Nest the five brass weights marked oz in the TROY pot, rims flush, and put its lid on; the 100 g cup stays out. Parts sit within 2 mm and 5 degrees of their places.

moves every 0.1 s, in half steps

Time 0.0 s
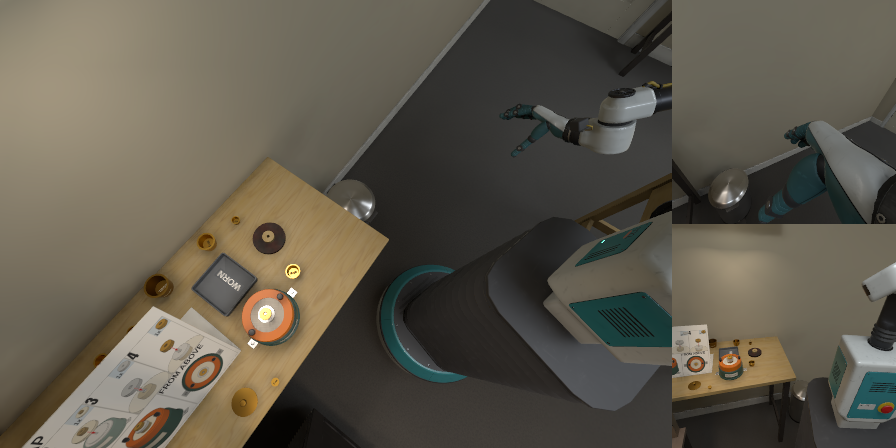C570 R626681386445583503487487598096t515488623i521606624m504606625r487607622l472604602e726608363

R495498499
Rm500498500
Ri498500500m500481499r500489501l500498501
Ri496500500m500456485r500458494l502476507
Ri495500500m502445462r502436467l506446496
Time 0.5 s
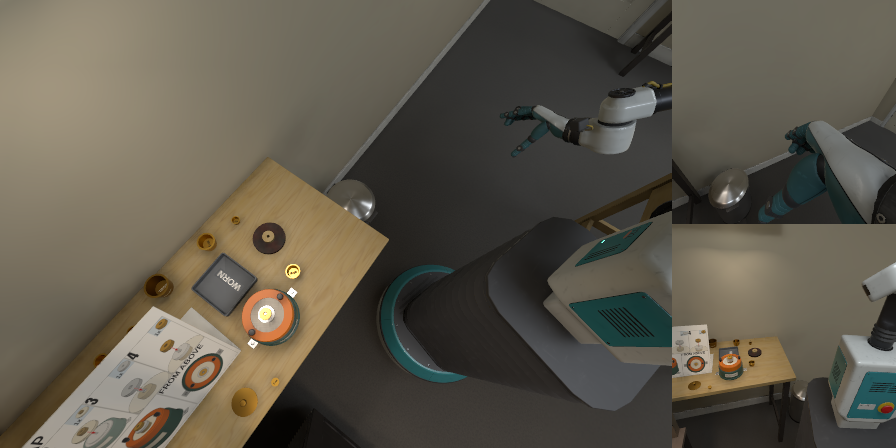C570 R626681386445583503487487598087t515488623i518605624m504573618r487578620l473590608e726608363

Rm502458456r503449447l507439468
Ri498500500m502482468r502476456l504462454
Rl502488463
Rm500499494l500500483
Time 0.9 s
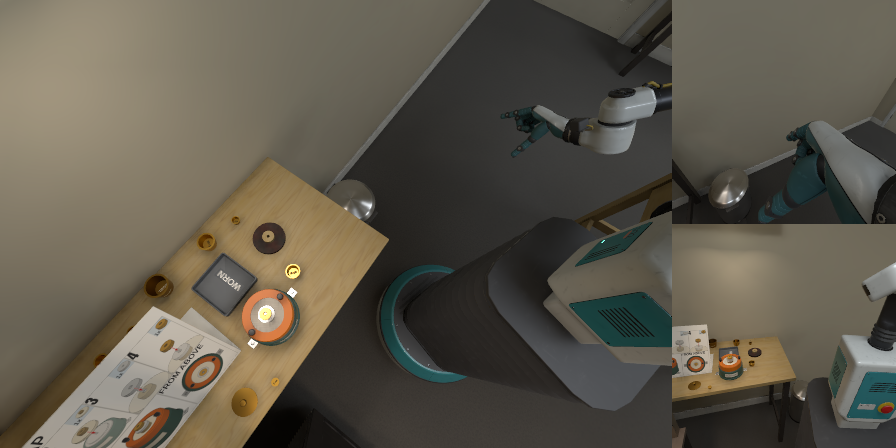C570 R626681386445583503487487598072t515488623i516605624m506544578r490539570l478539563e726608363

Rm500500496r500501495l501500494
Rr500500498
R491500493495502503500r500500498
R489502486488504507500r500500499
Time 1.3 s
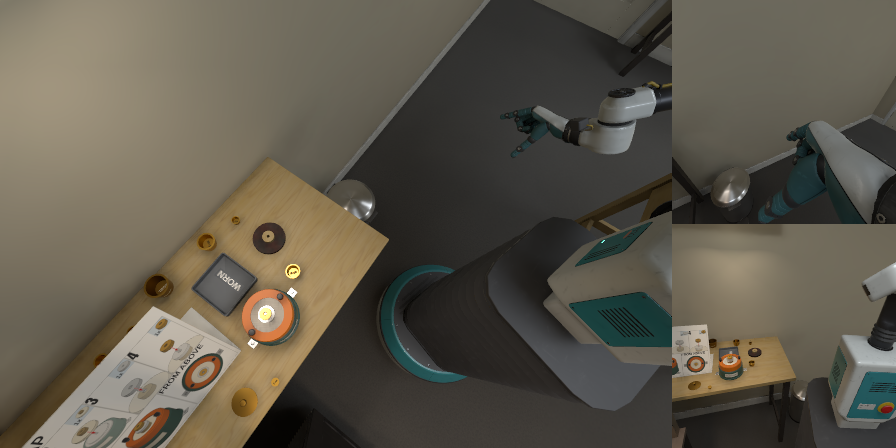C570 R626681385444583502488490599072t515488623i516605624m506544575r490539568l479539559e726609363

R484506477480506514500
R481506467472510519500
R476506459461514525500
R472504452453516530500
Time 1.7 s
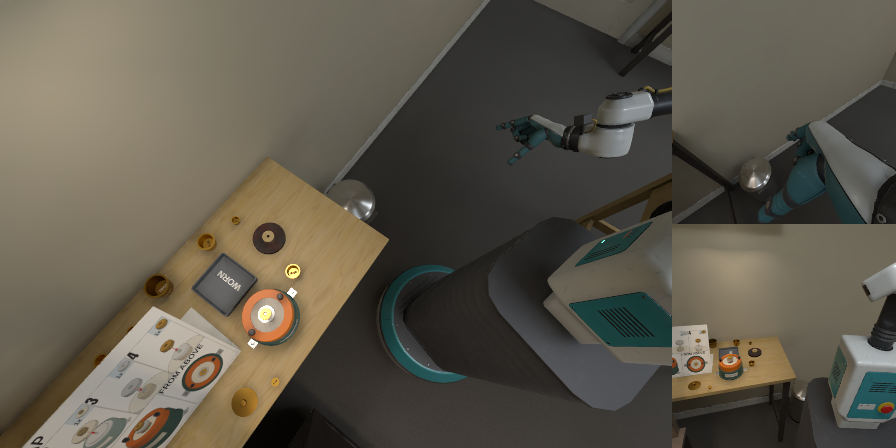C570 R622683377431572489496511599072t515488623i516605624m506544575r490540567l479539559e728614362

R467500448444518535500
R462494443437522539500
R456486442429526544500
R455476440419530548500
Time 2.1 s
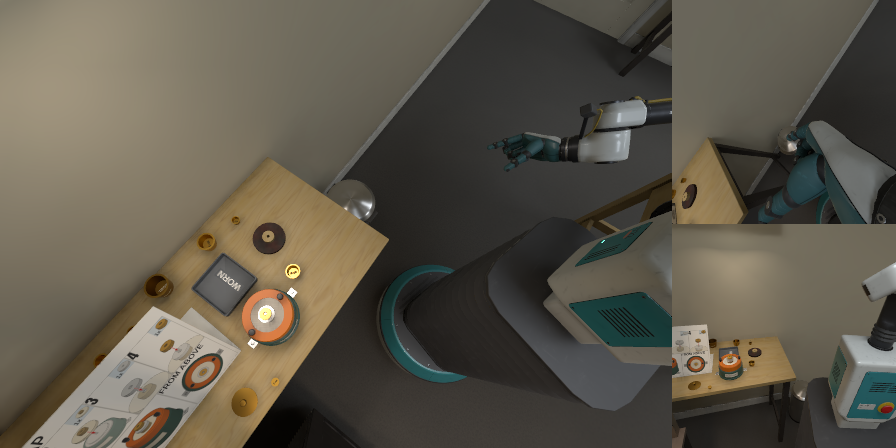C570 R614680365411539476502555583072t515488623i516605624m506544575r490540567l479539559e730624360

R456464445413532549500
R454454450405534551500
R456444461398534556500
R461436474393536559500
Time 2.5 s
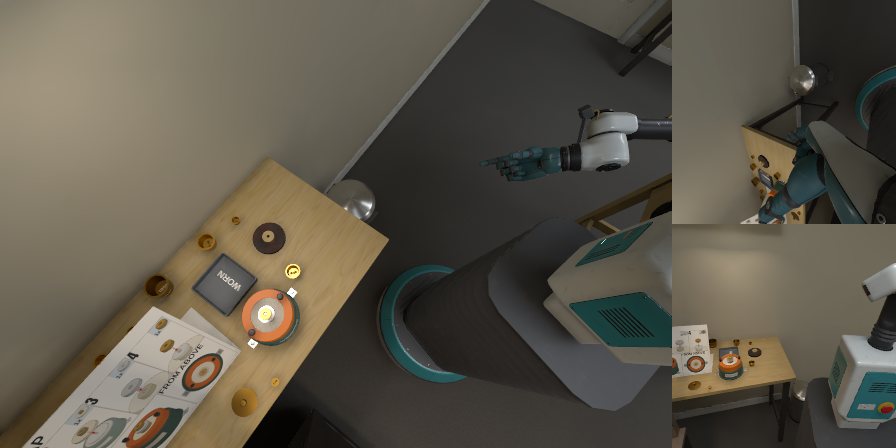C570 R605668356401488492486595528072t515488623i516605624m506544575r490540567l479539559e732639354

R468430489387536557500
R476428503382536560500
R488428519377534563500
R499434531375532564500e497560448
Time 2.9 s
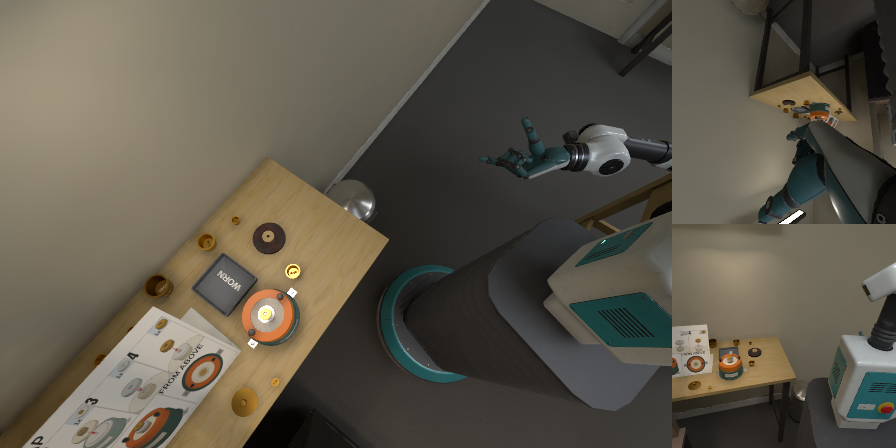C570 R603652361418460542444572459072t515488623i516606624m506544575r490540567l479539559e731656345

R510442545372530566500e494560443
R517452553372528571500e489564439
R527468561373526573500e481566432
R533480564375524576500e475568426
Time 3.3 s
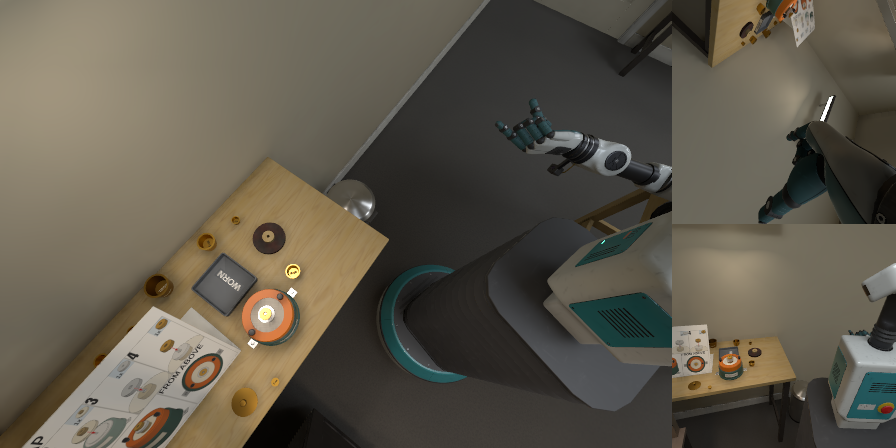C570 R609645374446487584418484445072t515488623i516606624m506544575r490540567l479539559e729668333

R540498567379524578500e471566424
R543514565383524581500e466562423
R547530563387524581500e464556424
R547544556394524581500e462548425
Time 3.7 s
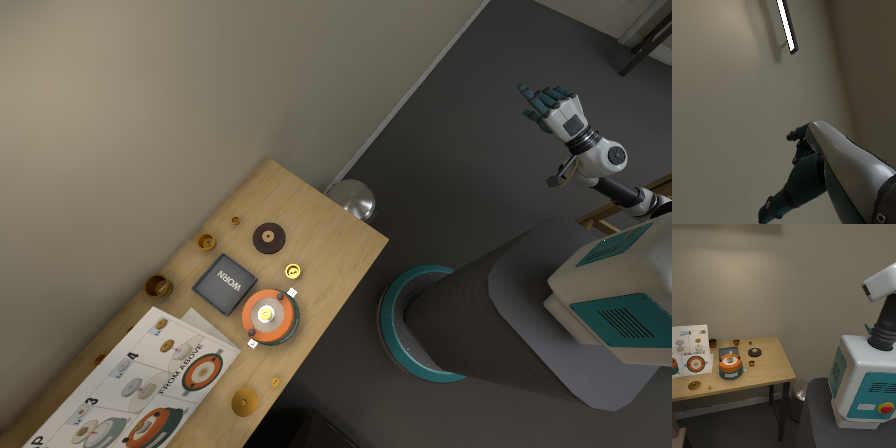C570 R620652388454532583445416503072t515488623i516606624m506544575r490540567l479539559e723680318

R545556548402524579500e462542427
R544566539408526576500
R541570529414526571500
R535574519421526567500
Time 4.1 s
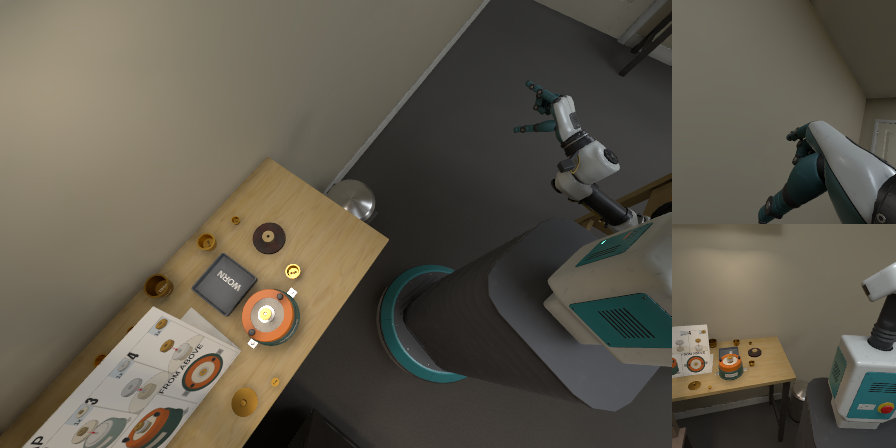C570 R629667395442553562499423564072t515488623i516606624m506544575r490540567l479539559e716687304

R529574510428528563500
R524570505436526557500
R518564499443524550500
R514560496451522543500
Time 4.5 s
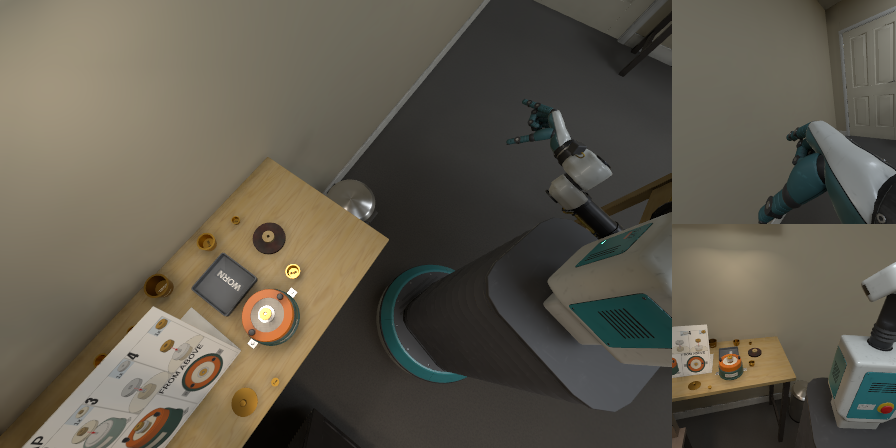C570 R634681395430552550537466587072t515488623i516606624m506544575r490540567l479539559e708691293

R510554494459520536500
R507544491466516529500
R504534491472514523500
R500524493480510517500
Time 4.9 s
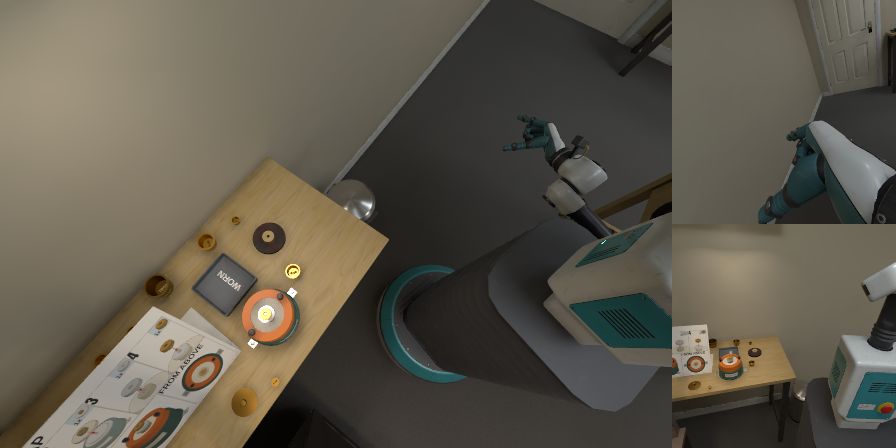C570 R636690393425547547551496586072t515488623i516606624m506544575r490540567l479539559e703692287

R498514497487506510500
hold
hold
R497498499
hold
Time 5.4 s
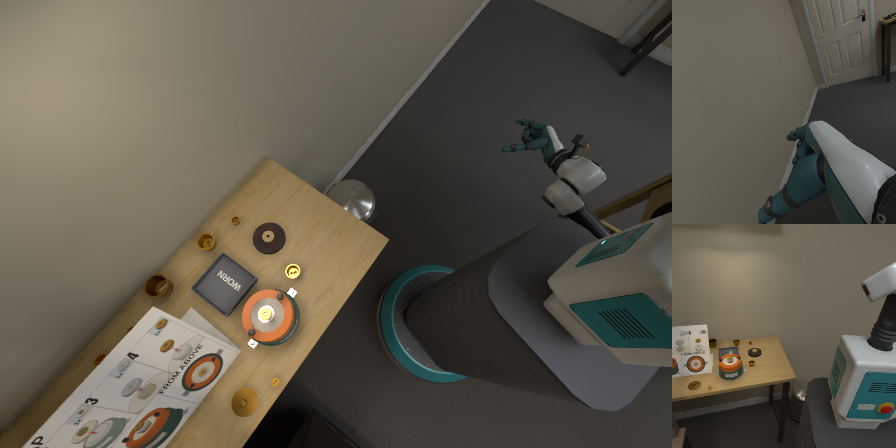C570 R636692393425547546552500585072t515488623i516606624m506544575r490540567l479539559e702693286

hold
B500500503
B500501508
B500502515
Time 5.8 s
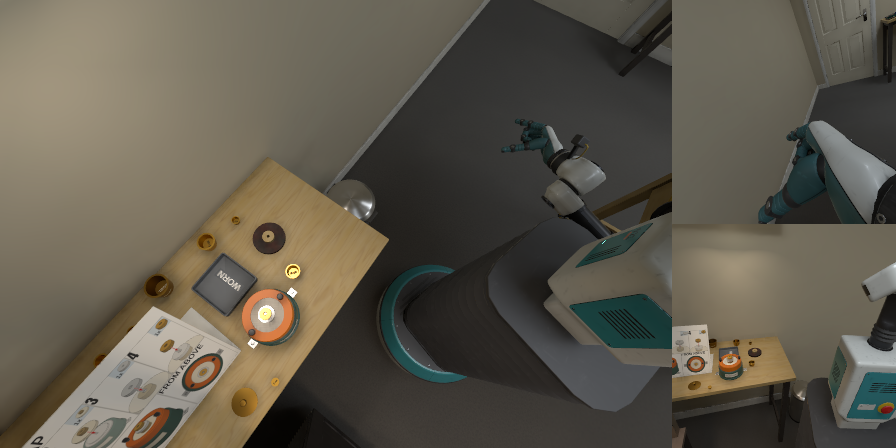C570 R635692392424547545551500586072t515488623i516606624m506544575r490540567l479539559e702693287

B500502522
B500502529
B500503535
B500504542
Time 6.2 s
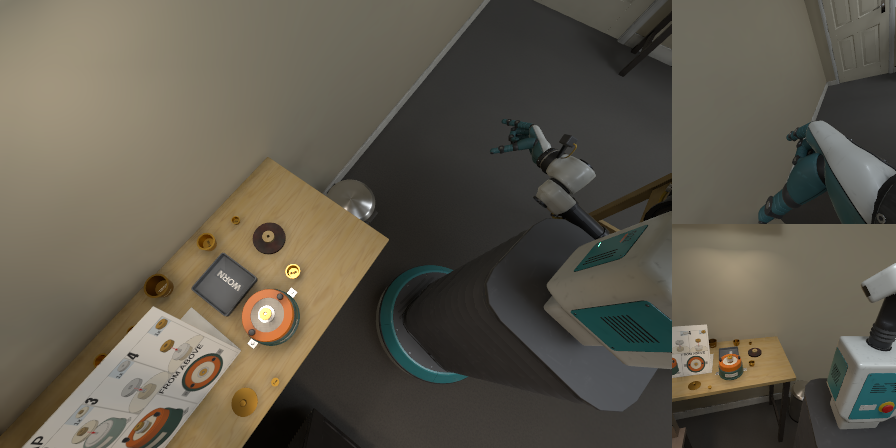C570 R624692391421547539544500590072t515488623i516606624m506544575r490540567l479539559e700693292

B499505548
B499505554
B500506559
B500506564
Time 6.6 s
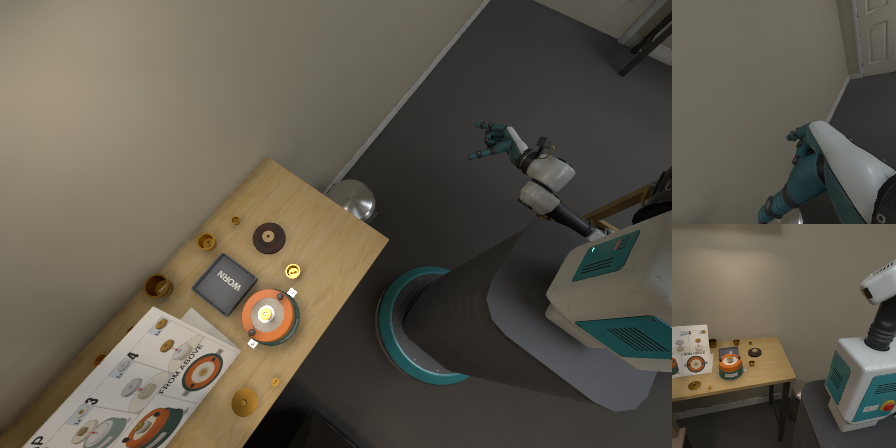C570 R604691386416547526529500596072t515488623i516606624m506544575r490540567l479539559e695693300

B499506568
B499507573
B499507576
B499507579
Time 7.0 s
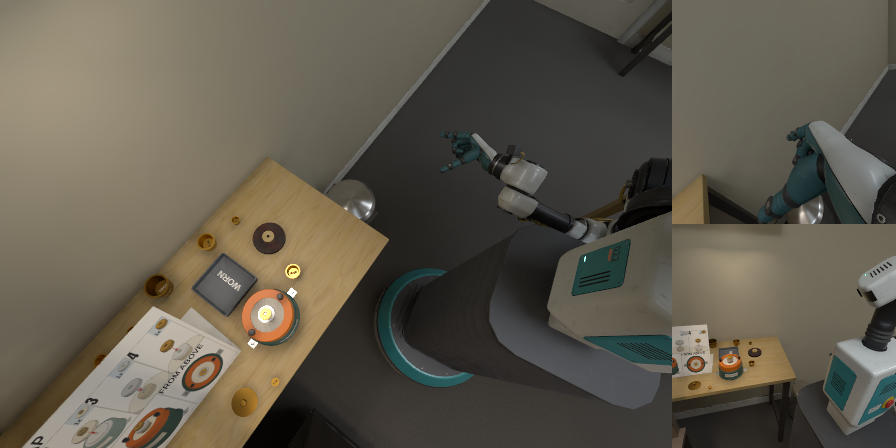C570 R579692376412547507508500600072t515488623i516606624m506544575r490540567l479539559e686693310

B499508582
B499508583
B499508585
B500508585
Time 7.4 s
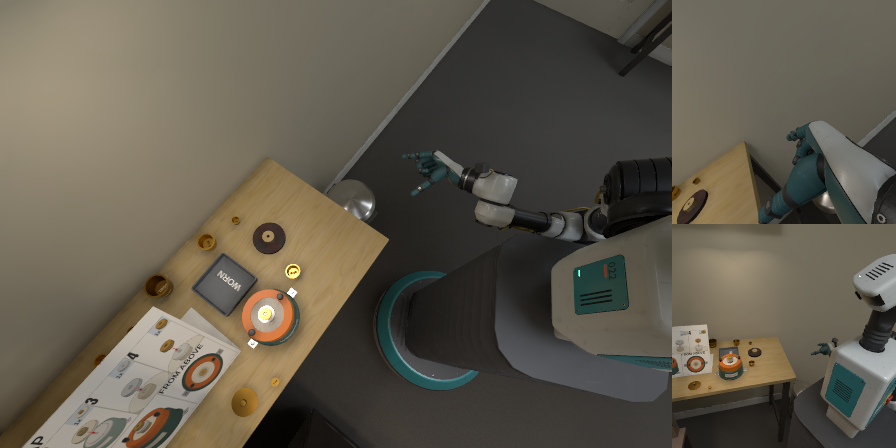C570 R553692356413547485483500599072t515488623i516606624m506544575r490540567l479539559e673693320

B500508585
B499508585
B499508584
B499508583
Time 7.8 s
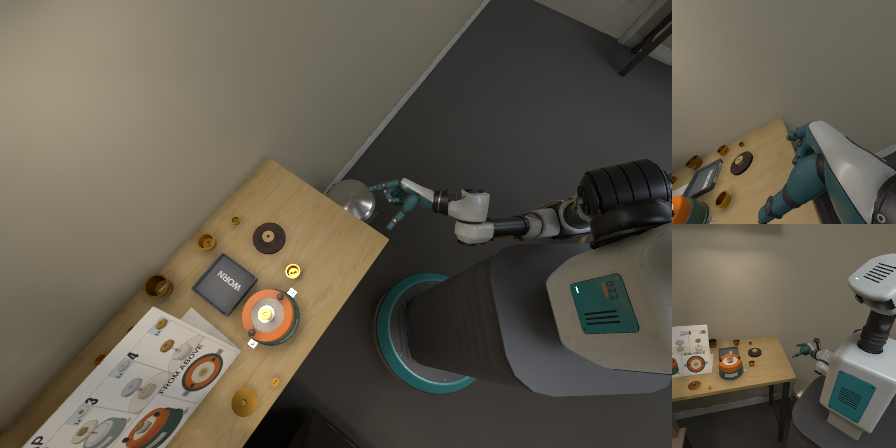C570 R533692330420547464459500591072t515488623i516606624m506544575r490540567l479539559e658693326

B499508580
B499507577
B499507574
B499507571
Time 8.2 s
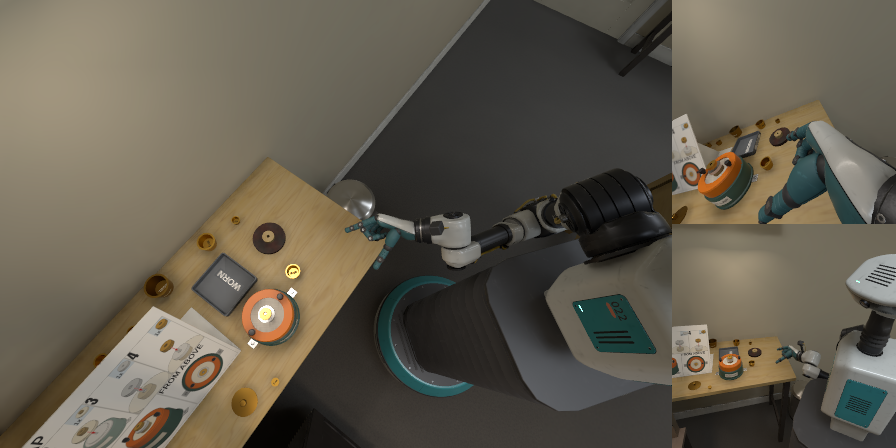C570 R520692303430547446439500579072t515488623i516606624m506544575r490540567l479539559e643693327

B499506566
B500505562
B500505557
B500505551
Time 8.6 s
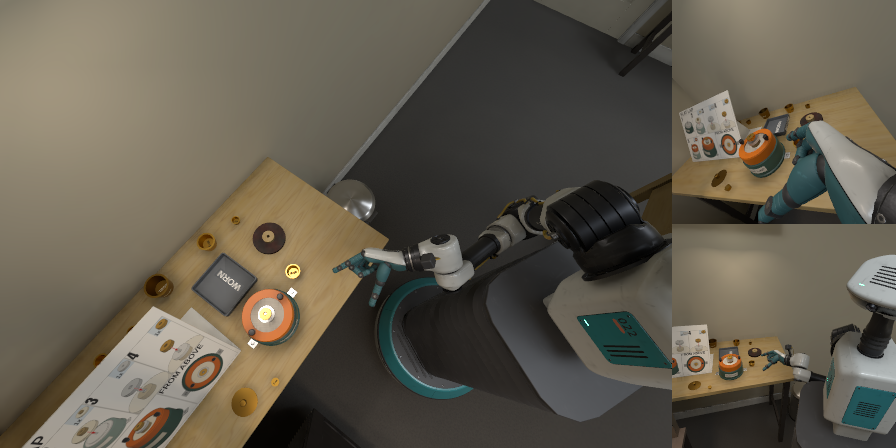C570 R515692279442547434425500566072t515488623i516606624m506544575r490540567l479539559e631693327

B499505545
B499504539
B500503533
B500502526
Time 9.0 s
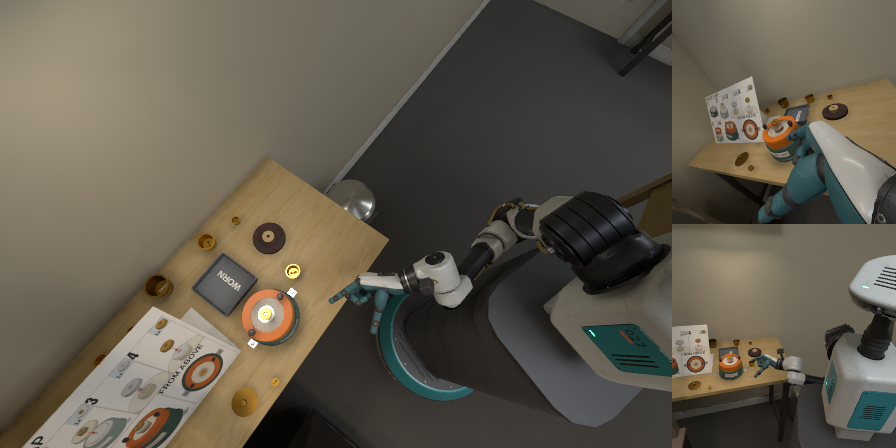C570 R515691264450547427418500557072t515488623i516606624m506544575r490540567l479539559e624693325

B500502519
B500501512
hold
hold
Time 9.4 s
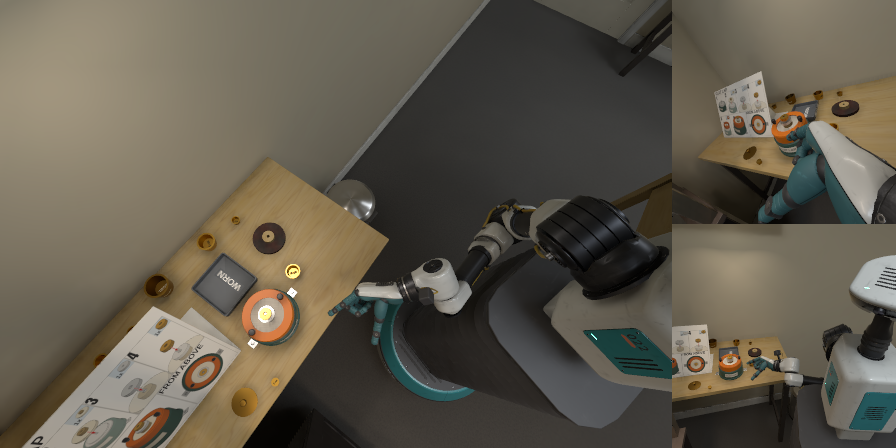C570 R515692259453547425415500553072t515488623i516606624m506544575r490540567l479539559e622693324

hold
R490500492502500499500t500510501i500490501
R480502486503502498500t500512501i500489501
R462506478507502496500t500513501i500486501
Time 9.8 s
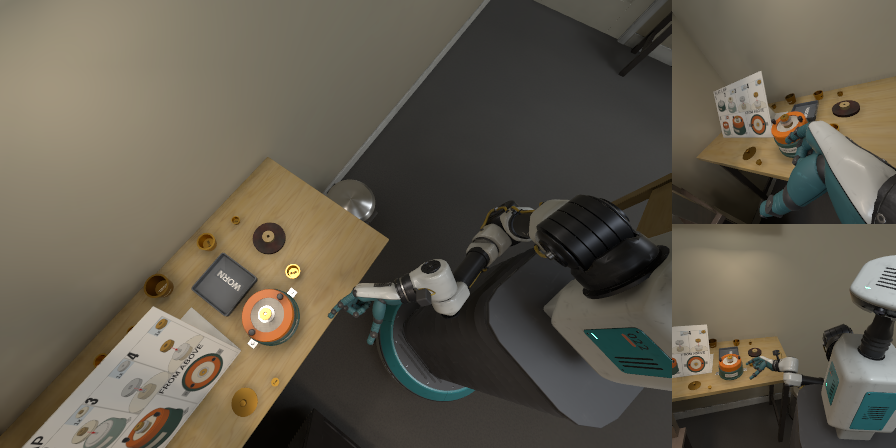C570 R513692258453548426416500554060t515496624i516597625m506544575r490540567l479539559e620694322

R449506472509502495500t500512500i500487500
R438506467510502494500t500513500i500486500
R439506464510504494500t500512500i500488500
R438504462509504495500t500512500i500488500
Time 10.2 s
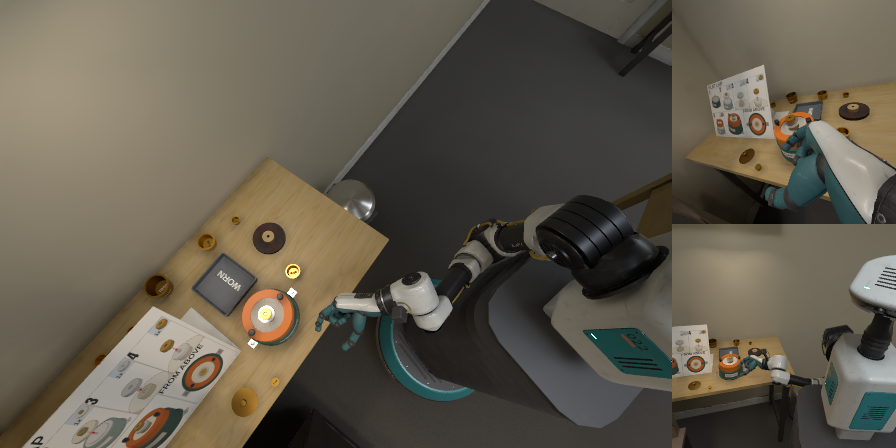C570 R501694252454554430417500555037t515511624i516581625m506544575r490540567l479539559e607700310

R440502461509502495500t500511500i500493500
R442502460507502496500t500509500i500495500
R442500460505502497500t500498500i500499500
R445500458505502497500t500504499i500490499m500500499r500501498l500501499
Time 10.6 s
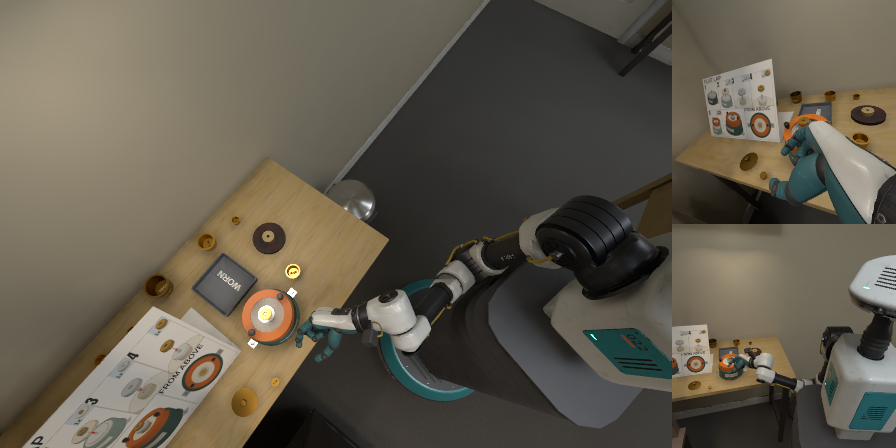C570 R488695244455559433417500556023t515521625i516573625m506544575r490540567l479539559e595701297

R447500454505504497500t500502500i499497500m500499500r500500499l500501500
R450502451505506497500t500510499i500493499m500500499r500500498
R452502450505506497500t500501500i500503500m500500501r500500501l500500501
R452502450507504496500i500502500
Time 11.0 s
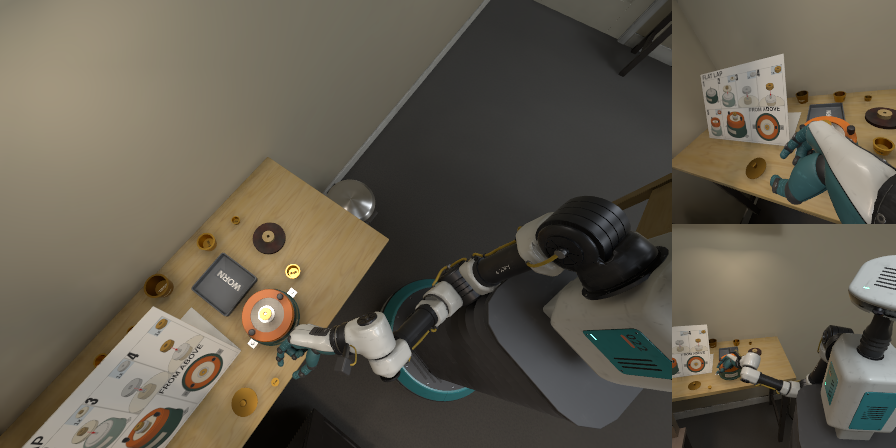C570 R477696235454563437419500559015t515526624i516567625m506543574r490540565l479540559e585700283

R454504450509504495500m500500501r500500501
R459506454513504490500
R467508464516504488500
R480506477513504490500
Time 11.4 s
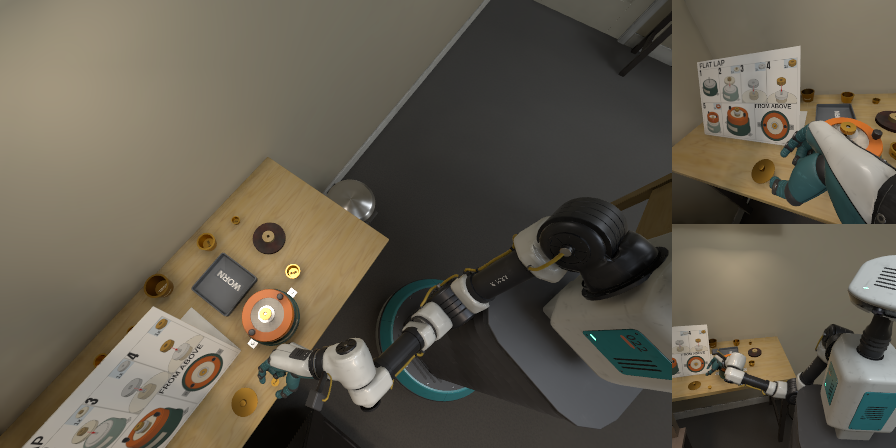C570 R468699226457571444421500561019t515523624i516570625m506543575r490540566l478539560e576695270

R492508486509504495500
R499506494505502497500
R501502497
R502500499
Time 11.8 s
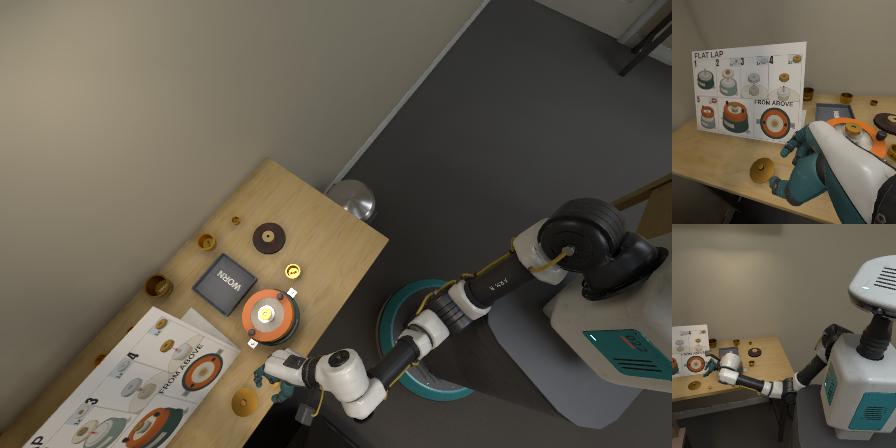C570 R466701224458574448422500562019t515523624i516570625m506543575r490540566l478539560e574693267

hold
hold
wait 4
R506494499
R506492499
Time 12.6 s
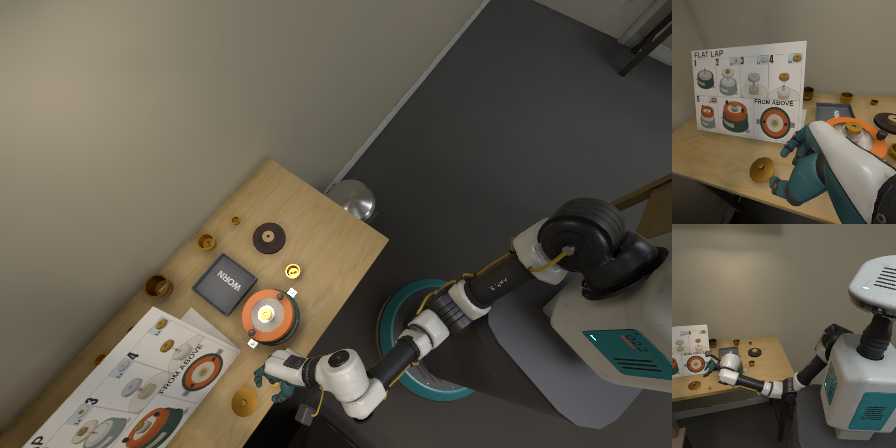C570 R466701224458574448422500562019t515523624i516570625m506543575r490540566l478539560e574693267

hold
hold
hold
R502498499
R502506499e499510503
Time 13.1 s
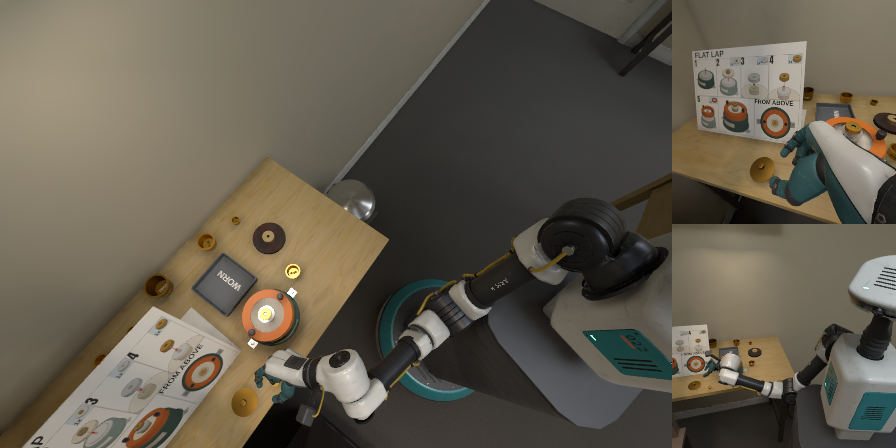C570 R466701224458574448422500562019t515523624i516570625m506543575r490540566l478539560e574693267

R503522501e499526503
R504540500e499542503
R504550500e499550503
R502550499e499550503
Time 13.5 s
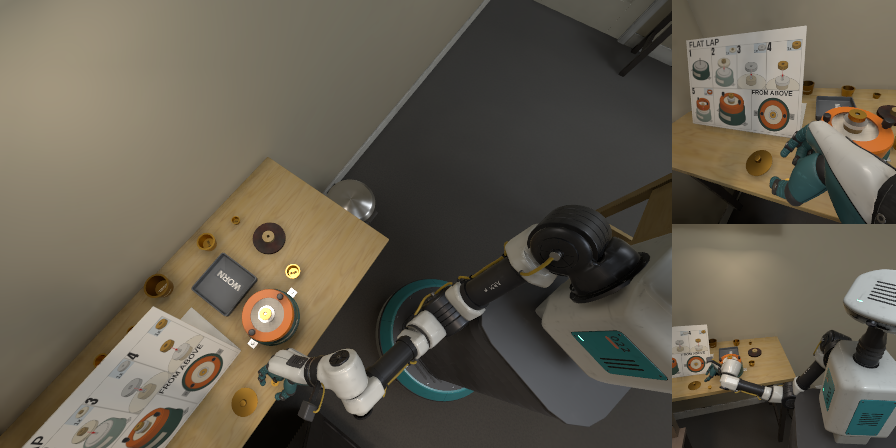C570 R467711224459575448422500562019t515523624i516570625m506543575r490540566l478539560e574700267

R502542499500500500500e498548501
R502536499e496546500
R504536500e497546499
R503538501e498546501
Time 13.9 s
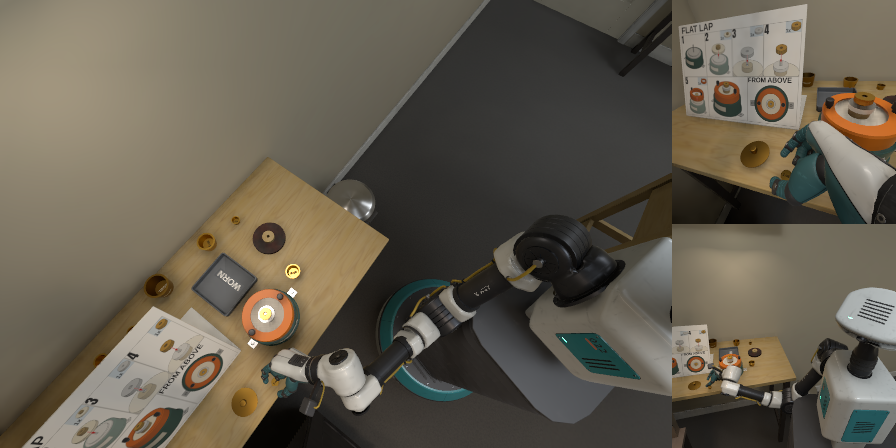C570 R467720224459575448422500562019t515523624i516570625m506543575r490540566l478539560e574710267

R502536499e497546499
R502528499e495546499
R502514499e494538497
hold
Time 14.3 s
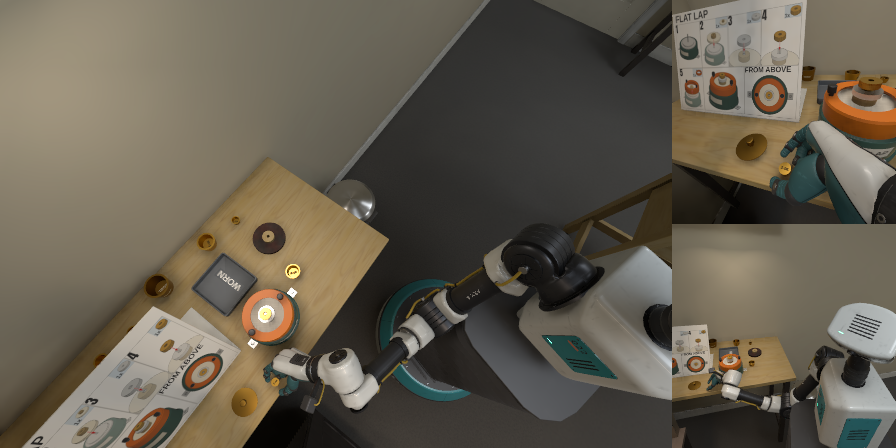C570 R466726224459575448422500562019t515523624i516570625m506543575r490540566l478539560e574720267

hold
R504494500
hold
hold
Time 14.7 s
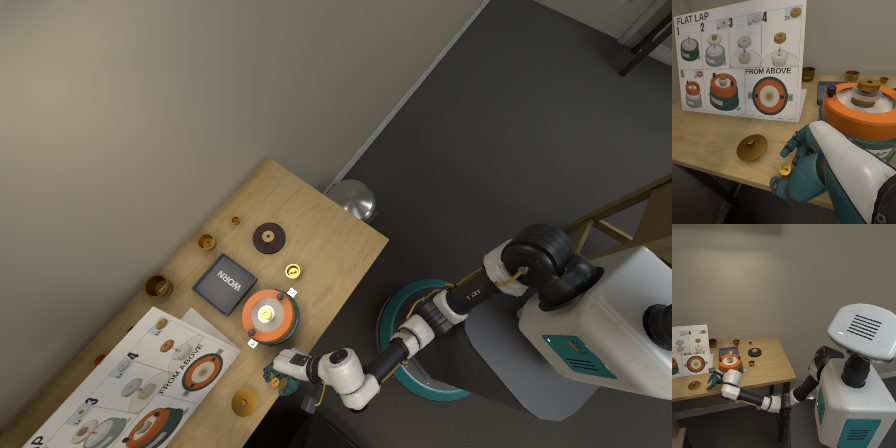C570 R467725224459575448422500562019t515523624i516570625m506543575r490540566l478539560e573720266

R501506506
R500514512
R501516509
R502514503
